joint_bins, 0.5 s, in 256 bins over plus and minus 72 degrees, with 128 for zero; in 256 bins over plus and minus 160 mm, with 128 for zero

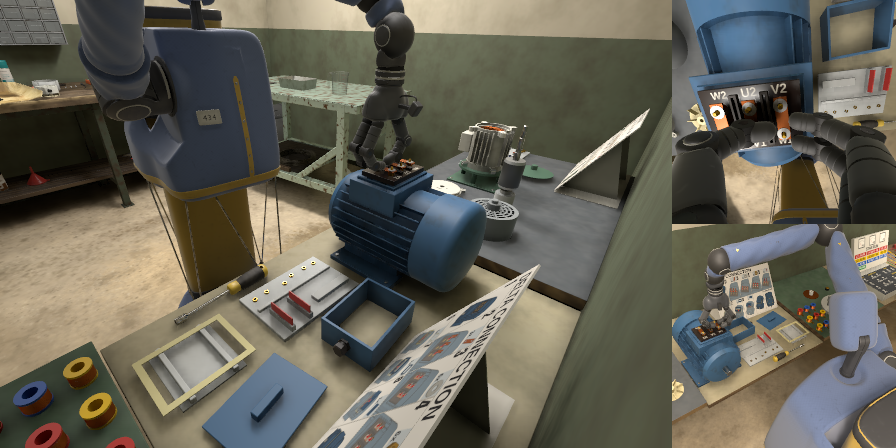R joints 128 7 -110 101 -68 34 -83, 669 139 261, -1 0 -100, -6 -100 0, 16, tips 0 -21 159, 15 15 159, -15 20 160. Torso joints 506. Camera 1155 -418 534, -65 57 -51, 65 76 2

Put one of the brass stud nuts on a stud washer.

129 128 128 128 128 129 127 29 128 128 128 128 128 128 128 128 128 128
